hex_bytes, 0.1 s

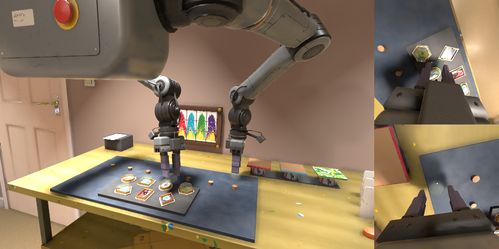R 205 332 802, 0 100 0, -33 0 -94, 55. L -46 298 655, 9 96 -25, -81 -8 -58, 30. Base. Camera 387, 0 20 98, 100 -2 0

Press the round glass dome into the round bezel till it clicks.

8008008008008008006AC86A86D85A7EB7F88E8FFF800800800
